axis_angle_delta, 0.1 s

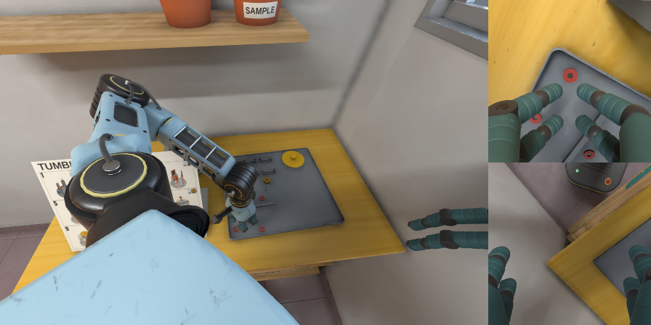R 402 -99 1161, 0 0 -100, -29 96 0, 112, tips 19 -66 131, 19 66 131, -19 66 131, -19 -66 131. L 261 261 880, 0 1 -100, 5 100 1, 13, tips 18 14 131, 19 -15 131, -19 -14 131, -19 14 131. Base. Head 49 50. Camera 103 60 1468, 42 49 -77, 76 -65 0

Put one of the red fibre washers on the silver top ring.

right position: 0.0 0.0 0.0; index: 0.0 0.0 0.0; middle: 0.0 0.0 0.0
left position: 0.0 0.0 -0.9; rotation: -0.75 -0.66 0.00 0.5; gripper: 1.2; thumb: 0.0 0.0 0.0; index: 0.0 0.0 -0.1; middle: 0.0 0.0 0.0; ring: 0.0 0.1 -0.1
head: -0.1 0.0
